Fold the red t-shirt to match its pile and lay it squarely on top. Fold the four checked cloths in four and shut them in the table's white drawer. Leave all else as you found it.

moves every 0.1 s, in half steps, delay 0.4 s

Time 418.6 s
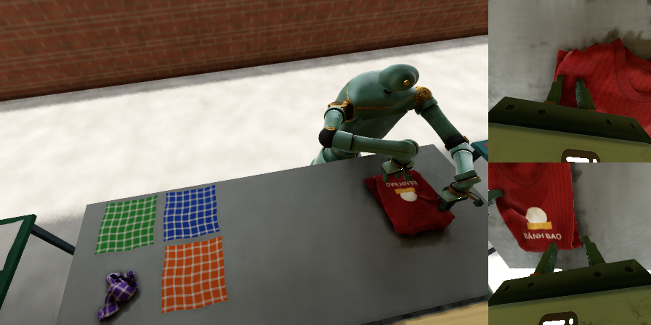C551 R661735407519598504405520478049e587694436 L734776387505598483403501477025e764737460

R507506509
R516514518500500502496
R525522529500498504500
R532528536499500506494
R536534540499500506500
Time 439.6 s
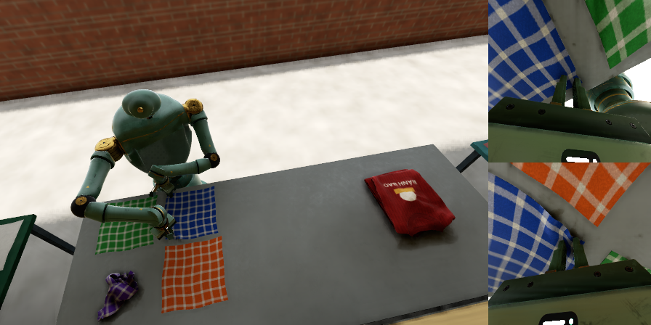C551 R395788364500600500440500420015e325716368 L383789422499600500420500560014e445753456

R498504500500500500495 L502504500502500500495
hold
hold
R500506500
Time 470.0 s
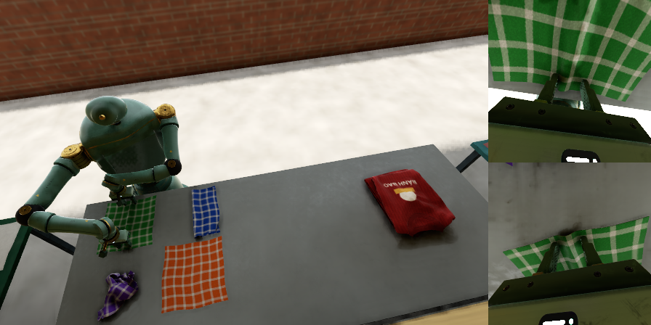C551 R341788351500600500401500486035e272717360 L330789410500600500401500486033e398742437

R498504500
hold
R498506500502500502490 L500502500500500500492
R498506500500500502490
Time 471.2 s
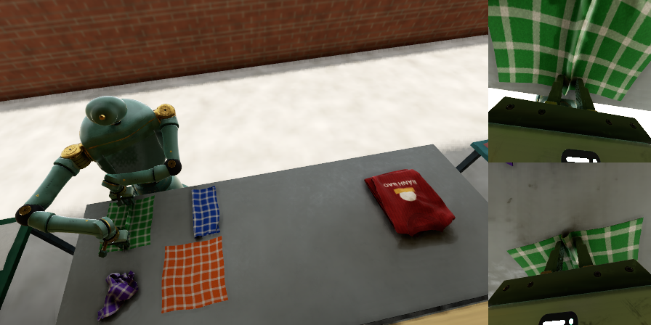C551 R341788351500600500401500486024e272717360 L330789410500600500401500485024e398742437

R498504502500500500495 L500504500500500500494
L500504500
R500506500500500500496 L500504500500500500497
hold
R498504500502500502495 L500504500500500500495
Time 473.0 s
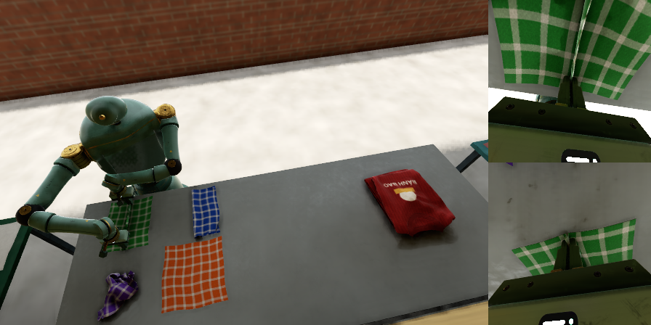C551 R341788351500600500401500486003e272717360 L330789410500600500401500485003e398741437

R500442500499500506500 L500440500500500504500e507466495
R502442498499502506500 L504442500499500506500
R502440498499500506500 L504442500499500506500
R500442500499500506500 L502442502
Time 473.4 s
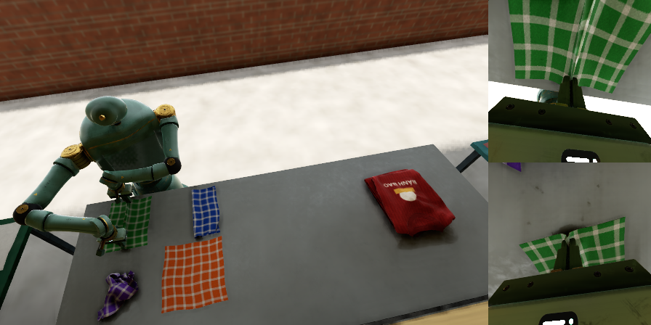C551 R341780351500600500401500486003e271712360 L330780410499600499401499485003e399734435

R502442500499500506500 L502444502500500504500
R502454500 L502454502e506474499
R502466502500500504500 L502466500502500504500
R500482500 L500482500
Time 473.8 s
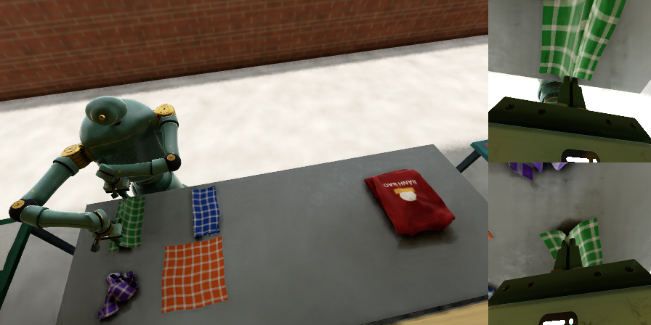C551 R341768351496600499401496486003e273706360 L331768411496600498401495486003e401725434

L500492500500500500500
hold
R500500502 L500500502
hold
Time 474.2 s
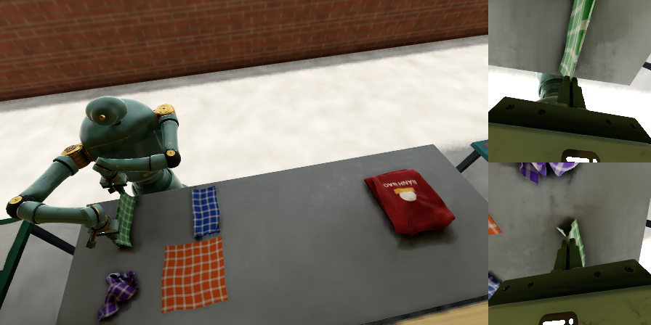C551 R342759351493600499401493486003e274702361 L331759411493600499401493486003e402721434

hold
hold
hold
hold
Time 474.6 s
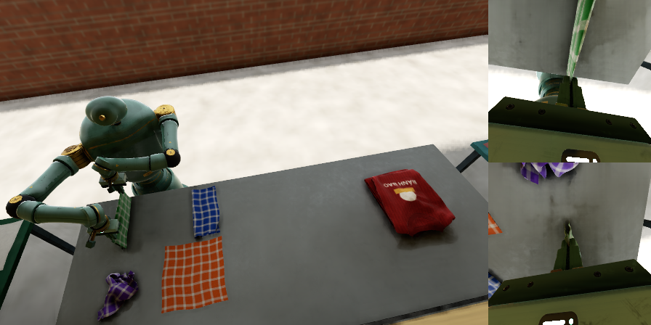C551 R342759351493600499401493486003e274702361 L331759411493600498401493486003e402721434

hold
hold
hold
hold
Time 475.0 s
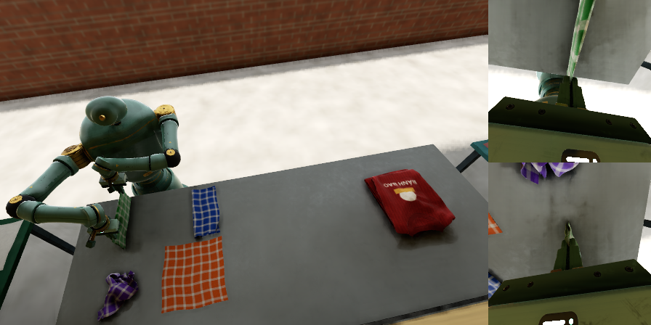C551 R342759351493600499401493486003e274702361 L331759411493600499401493486003e402721434

hold
hold
hold
hold
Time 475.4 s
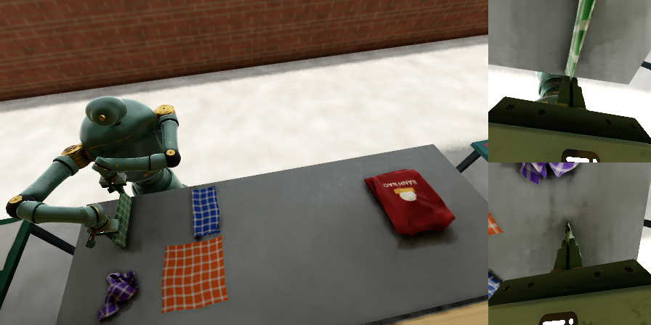C551 R342759351493600499401493486003e274702361 L331759411493600499401493486003e402721434

hold
hold
hold
hold
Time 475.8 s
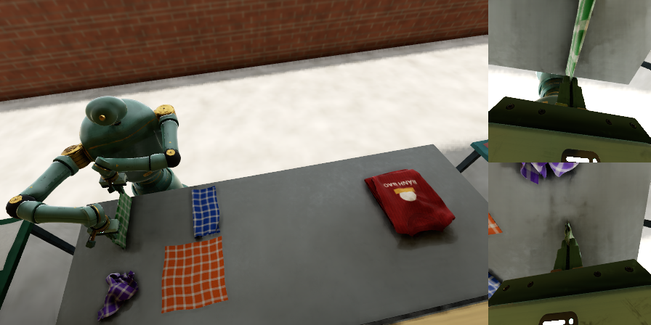C551 R342759351493600499401493486003e274702361 L331759411493600499401493486003e402721434

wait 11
R508502503498500504500 L508504503500500504500
R518506504497500508500 L520510504499500508500
R529514507497500512500 L532516506499500512500
R537518508496500514500 L540520507498500516500
R539522509496498516500 L541522507498500516500
R541522507498498518500 L541524507498500518500e550564538
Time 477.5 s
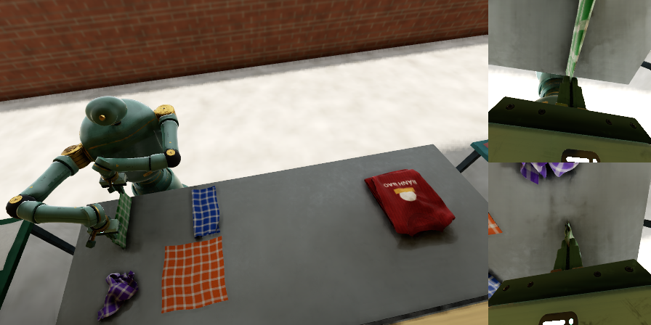C551 R342760351492600499401491486003e277701361 L332760411492600498401492486003e405723435

R540524507498500518500 L541524509498500518500e548568542
R540524507496500518500 L541526509498500518500e543566545
R539524509496500518500 L539526509498500516500e539562549
R540524507496500518500 L537526508498500518500
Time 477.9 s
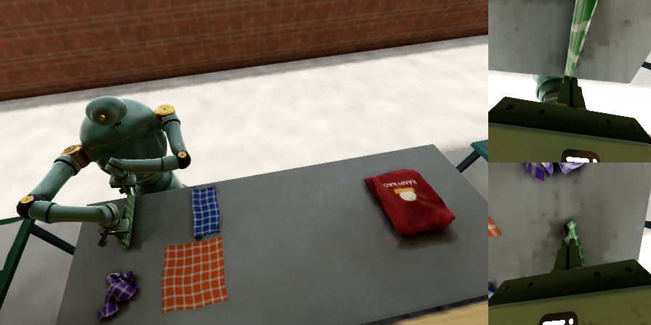C551 R350764353481598497403481486003e292701360 L340764412481598497403481486003e416734441

R538526506496500518500 L537526508498500518500
R538528506496500520500 L536528506498500520500
R536530506495500522500 L536530506497500522500
R536528506495500522500 L536532506495500522500
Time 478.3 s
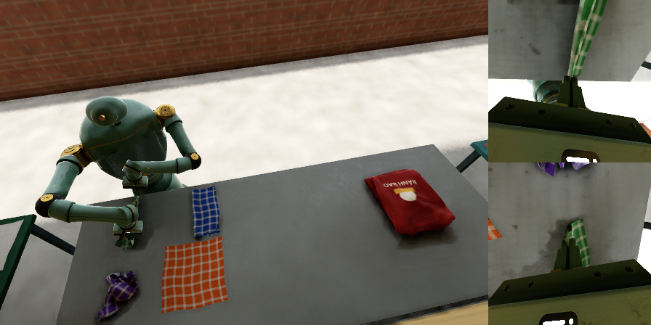C551 R360770354467594495407466487003e308703363 L350770413467594495407466486003e425748451

R534530506495498522500 L533532508495500522500
R534530504494498521500 L531532508497500522500e501558564
R532532504494500521500 L532534506497500522500e495556564
R530530503495500524500 L530534505497500522500
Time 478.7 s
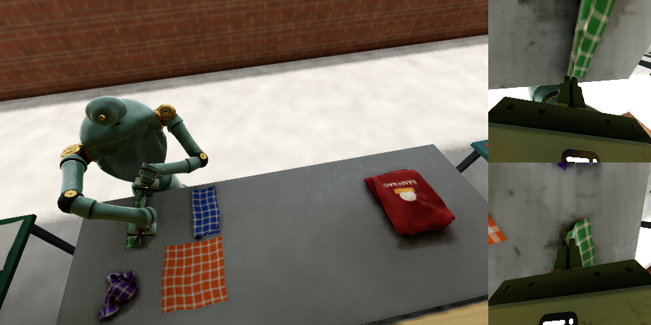C551 R367776355453588494413452487003e326707370 L358776414453588493413452487003e429760464

R522526501495500522500 L522528505496500520500
R518516504494498513500 L514520504496500514500
R510506503 L506510503499500508500
hold
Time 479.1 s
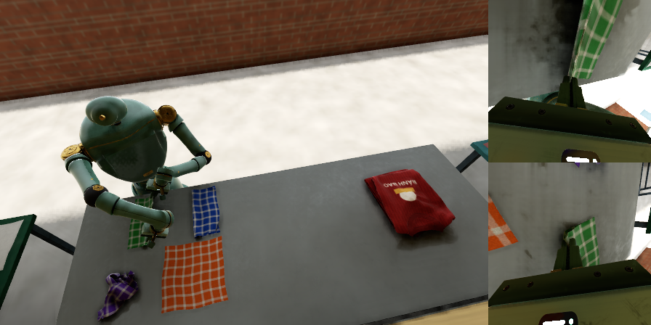C551 R374783356439579492422438489003e343718384 L365783415439579492422438489003e429771478

R500500500500500502500
hold
hold
hold
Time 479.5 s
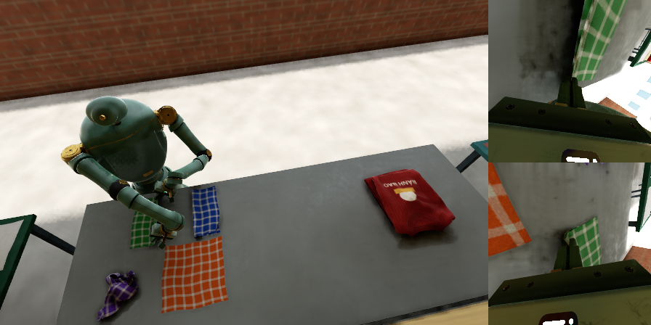C551 R377786356434575490426434489003e350727394 L367786415434574491427433489003e428775482

R498498500
hold
R498498500
R496496500
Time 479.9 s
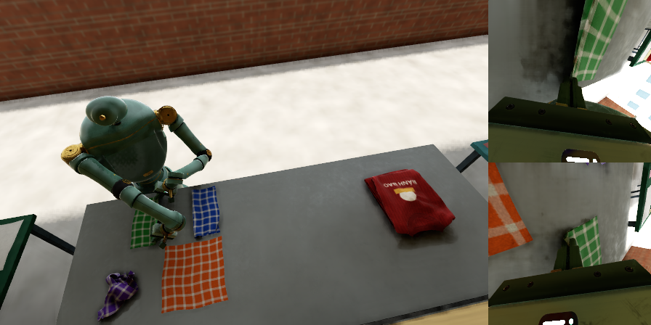C551 R377786356434574490427433489003e351729396 L367786415434574491426433489003e428775482

hold
hold
L500500502
hold
R500500500500500500513 L500498502500500500513
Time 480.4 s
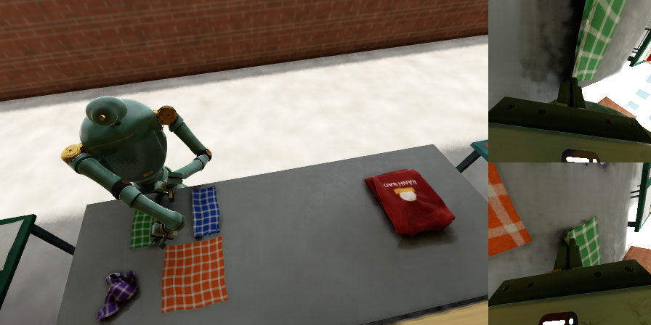C551 R376786356434574490427433489003e350727394 L367786415434574491426433489003e428775482

R496496500 L496496502
R496494502500500498512 L494492501498500500511
R506488503501502494500 L504488500498500496500
R522488505501502488500e498498500 L520486504501500488500
R537486508504500480500e498494498 L536482506504500480500
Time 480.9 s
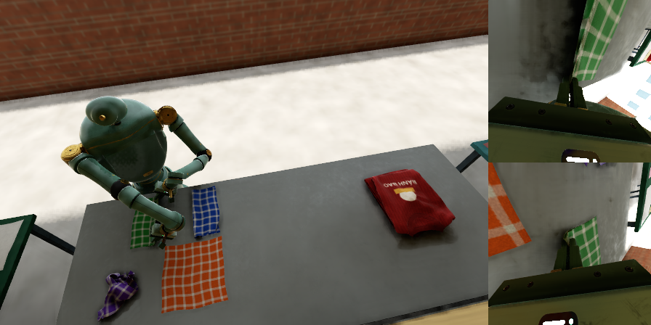C551 R376786356434574490427433489016e350727394 L367786416434574491426433489016e428775482

R541482507505500474500 L543480507505500474500
R538476504505500470500 L541474507503500470500
R530468503504500468510 L530466505504500468509
R518462504506500466500 L516460502506500466500
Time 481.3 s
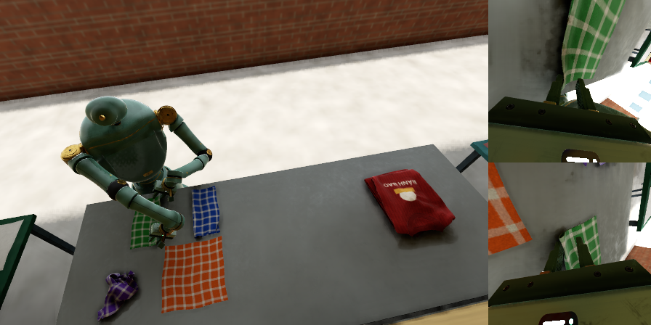C551 R379784357438578491423438489026e349724392 L369784416438578491423437489026e432770481

R508460503506500464511 L506458501506500466508e517424444
R500456502506500466500 L500454500506500468500
R498450500506500468505 L498450502505500470505
R494446501505500470500 L496446500505500472500
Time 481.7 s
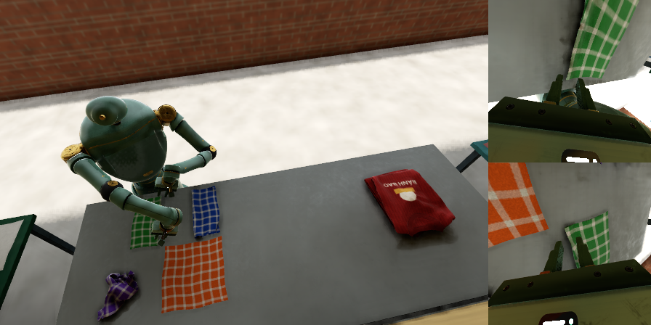C551 R386778358456589493411455487036e342715382 L376778417456590493411456487035e439756474

R492448501505500474503 L494448499505500474503
R492456501504500480500 L492456499504500480500
R494468499504500486500 L494466501502500486500
R496480502503500492500 L496482502501500492500e491476487
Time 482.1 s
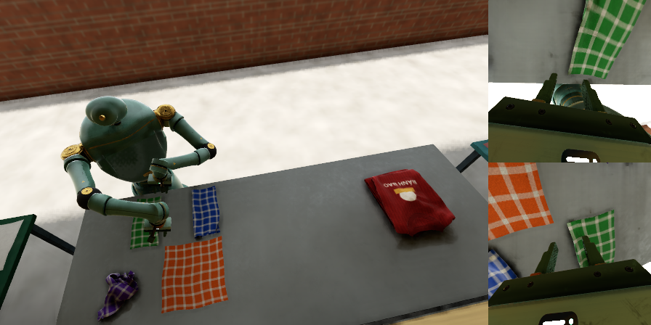C551 R387768358478597496404477486048e326709371 L377768417478597496404477486047e441738462

R498492502
L500498500
hold
hold
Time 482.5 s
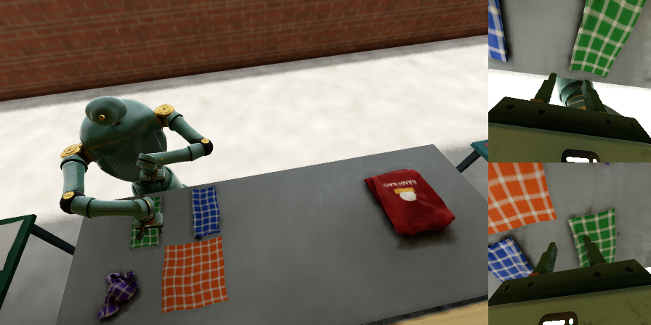C551 R385760358491600499401491486051e319706367 L375760417491600498401491485050e439726456

hold
L498500502
R500500502 L496498502500502500500
hold
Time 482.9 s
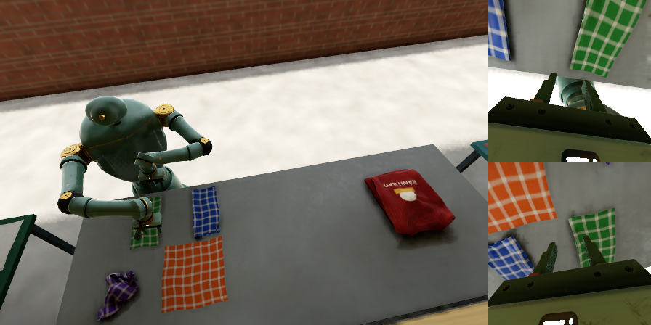C551 R385760358491600499401491486051e319706367 L375760417492600498401491485050e438726456

L498498500
hold
hold
B500501499
B502503497
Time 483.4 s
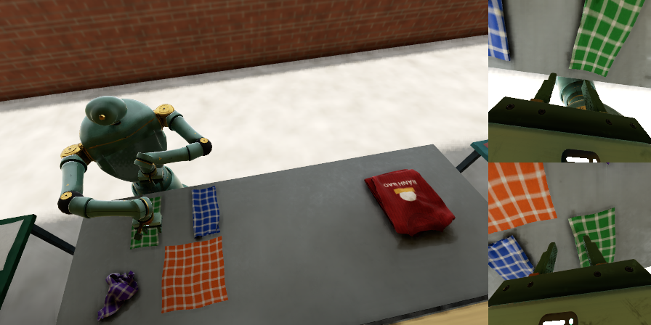C551 R385760358491600499401491486051e319706367 L375760417491600499401491486050e438726456

B504508493
B507513490
L502500502 B509517486
B511521482
B513525478
B516529475
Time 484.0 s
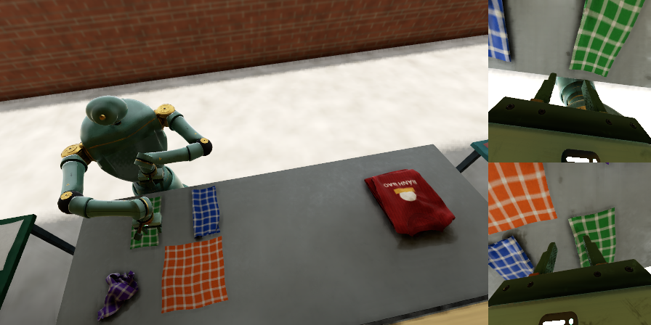C551 R386760357491600499401491487051e320706367 L376760416492600499401491488050e441726454

B518532473
B519535470
B520537468
B522540467
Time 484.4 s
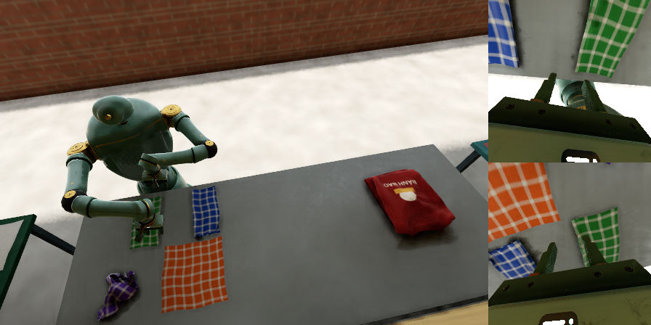C551 R388760355491600500401491492051e323706369 L382760415491600499401491493050e449726449

B523541466
B523542464
B523542464
B523542464
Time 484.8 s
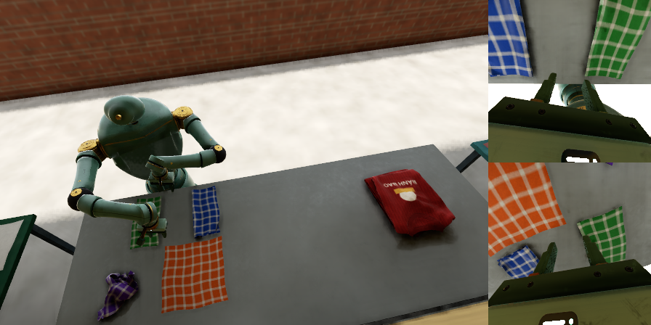C551 R393760352491600500400491501051e329706371 L392760412491600500400491502050e462726439

B523542465
B523541465
B522539467
B520537468
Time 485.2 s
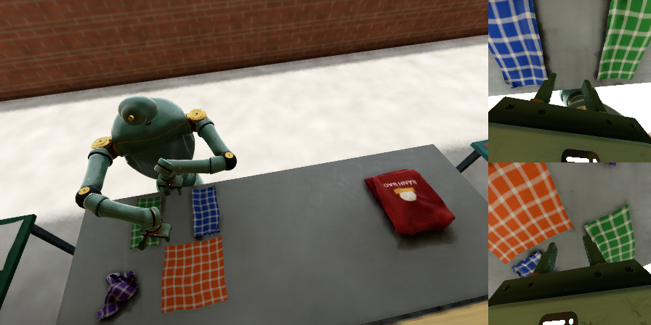C551 R398760347491600501401491511051e336706373 L403760407491600501401491512050e475726427

B518535470
B517532473
B516529476
B514525479
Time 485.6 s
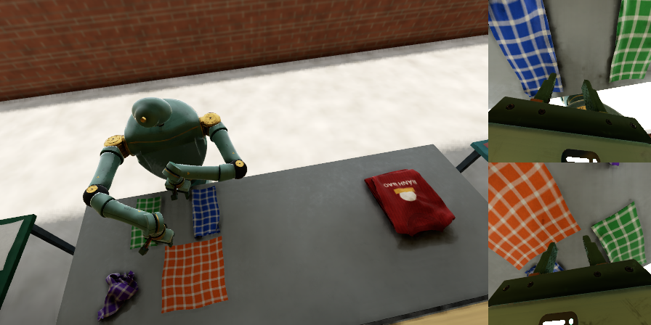C551 R402760342492600502403491521051e343706374 L413760401491600502403491522050e487726414

B511521482
B509517486
B507513489
B504508493
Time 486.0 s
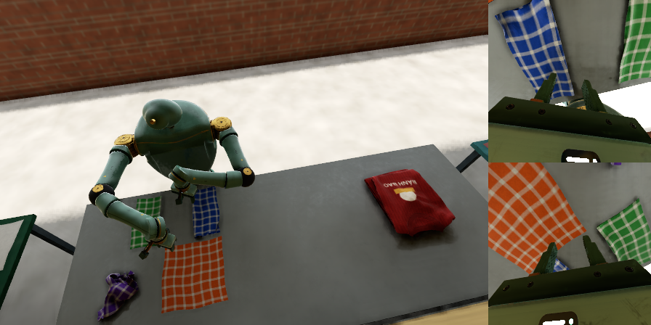C551 R404760338492600503405491529051e348706375 L420760396492600502405491529050e494726404

hold
hold
hold
hold
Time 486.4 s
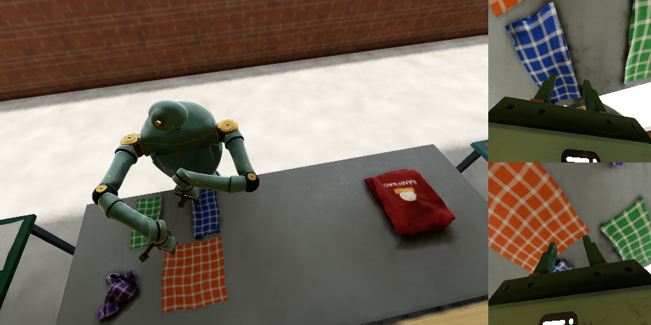C551 R406760336492600503406491532051e350706375 L423760393492600503406491533050e497726399

R500500500 Le504490500
R500512500e500504496 L500510502e516436498
R500528500e497514492 L500526500502500500500e523398497
R500540500502500500500e495522487 L502538498e514400500
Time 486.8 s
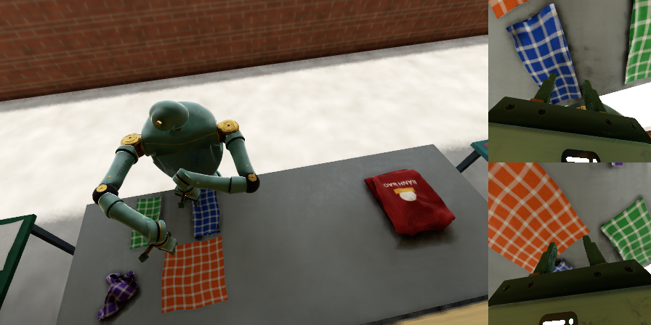C551 R405760336492600503406491532051e350706375 L423760393492600503406491533050e497726399

R498534500e493520487 L500532498e504422504
R498516502500500500500e493506493 L500516502498500502500e495434511
R500500504498500500500e496496500 Le495448511
hold
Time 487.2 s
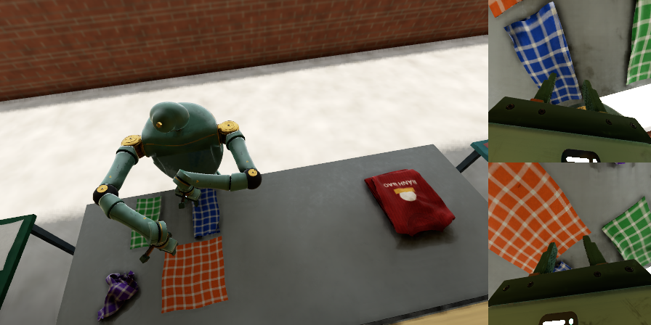C551 R406765336492600504406491532051e350709373 L423765393492600504406491533050e500710398

hold
R500502502
hold
R500498500500504500500 L505498494500504500500
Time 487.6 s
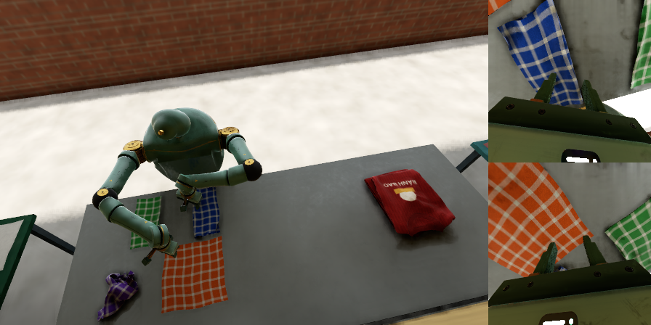C551 R405767336492600503406491533051e349709372 L423767393492600502406491533050e499700400

R500500496498510500500 L514500482500510498500
R499504490498518498500 L524502463498518498500
R500504486498526498500 L537504444498526498500
R498502482498532498500 L542504434498530498500
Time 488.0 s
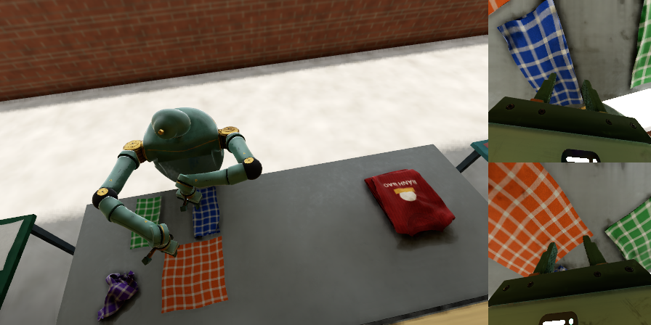C551 R405767336492600503406491533051e349709372 L424767393492600503406491534050e500701400

R500504482496532500500 L544506433498532498500
R498504482496532498500 L544506433496532498500
R500504484496532498500 L544506433496534498500
R498504482496534498503 L544504431496534498503
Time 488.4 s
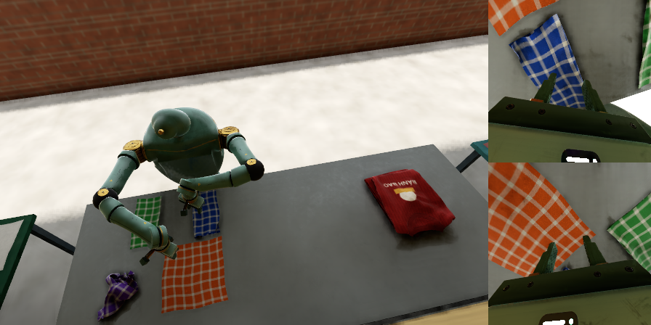C551 R405768334493600504412492546051e350711372 L429768384493600503412492547050e504705400

R500504482498534500500 L544504431496532498500
R500504482498532498500 L544504431496532498500
R500504482496532498500 L544504433496532498500
R498504482496532498500 L544504433496532498500
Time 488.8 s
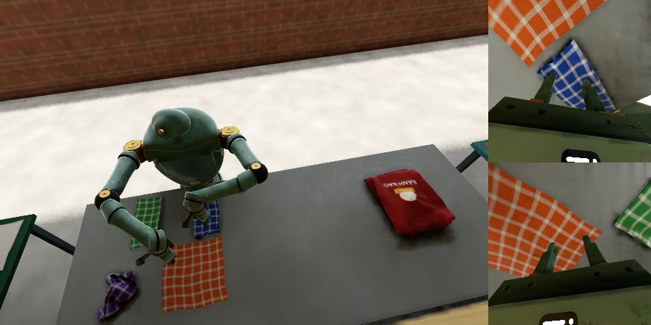C551 R405769330495600503425494566051e351713372 L438769370495600503426494567050e507711400

R498504484496532498500 L544506433496532498500
R498504482496532498500 L542504430496532498500
R498504482498534500500 L542504430496532496500
R500504482498532500500 L542502430496534498500
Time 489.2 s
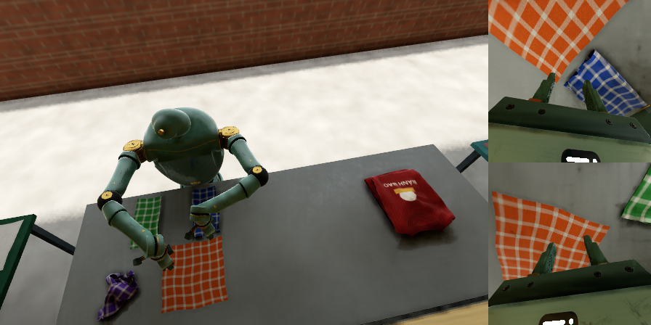C551 R405770325497600502445497584054e353715371 L449770353497600503445496584053e506716399

R500504482496532498500 L542504428496534498500
R500502484496528498500 L539504438496528498500
R497502488498524498500 L528502453496522498500
R499502494498514500500 L518498470496514498500
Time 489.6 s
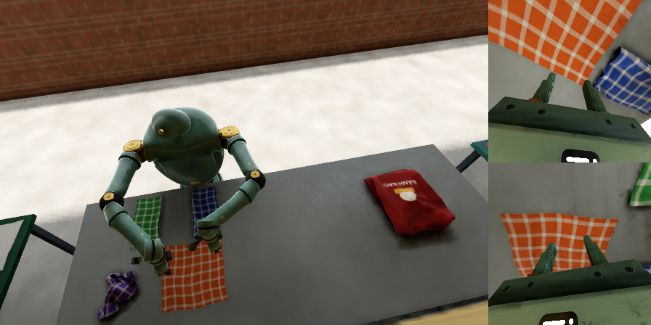C551 R405772321498600502467498594054e355716371 L458771339499600502467498594053e501721397

R500500498498506500500 L506498485
L500498496
L498498500498500500500
hold
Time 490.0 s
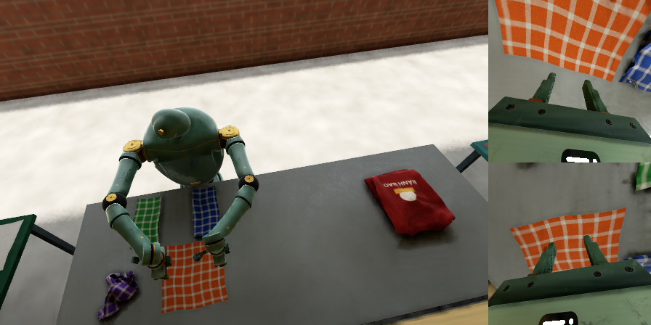C551 R405772318500600500483500599054e356718371 L464772329500600501482499598053e494723394

R498504502 L498504500
R496514500 L494514499
R492526497 L490526497
R489538495 L487538494
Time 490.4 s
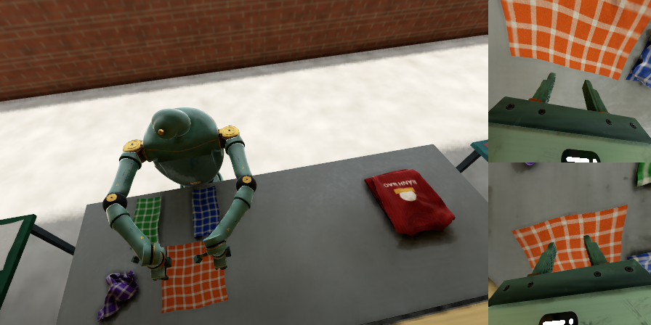C551 R405772318500600500484500599054e356718371 L464772328500600500484500599053e494723394

R487546492 L485546494498502500500
R487550492 L483550494
R489544495 L485544494
R490534497 L487534494
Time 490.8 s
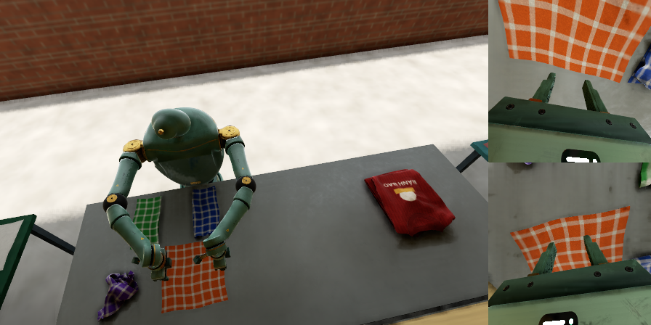C551 R404776317500600500484500599054e355721371 L463776327500600500484500599053e491726393

R492520497 L492520497
hold
hold
hold
